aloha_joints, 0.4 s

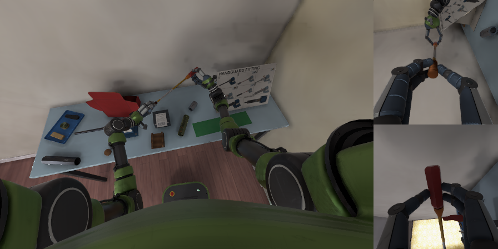R joints 6 28 46 143 -69 46, 785 -137 337, 78 62 -3, -2 -2 -100, 19, tips 0 -18 144, 12 18 146, -12 18 146. L joints 12 -4 106 44 -70 -73, 583 126 317, 62 -79 5, 20 10 -97, 4, tips 0 9 144, 12 -13 146, -12 -10 146. Torso joints 835. Base. Camera 99 -8 961, 46 -6 -88, -12 -99 0
[0.211, -0.065, 1.849, 0.771, -1.223, -1.274, 0.03, 0.000, 0.009, 0.144, 0.012, -0.013, 0.146, -0.012, -0.010, 0.146, 0.109, 0.492, 0.803, 2.503, -1.201, 0.811, 0.15, 0.000, -0.018, 0.144, 0.012, 0.018, 0.146, -0.012, 0.018, 0.146, 0.835, 0.000, 0.000, 0.000]

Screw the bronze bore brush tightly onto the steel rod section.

[0.132, -0.179, 1.852, 0.860, -0.504, -2.104, 0.00, 0.000, 0.002, 0.141, 0.012, -0.007, 0.143, -0.012, -0.004, 0.143, 0.107, 0.491, 0.805, 2.505, -1.197, 0.814, 0.03, 0.000, 0.009, 0.132, 0.012, -0.005, 0.136, -0.012, -0.008, 0.134, 0.835, 0.000, 0.000, 0.000]
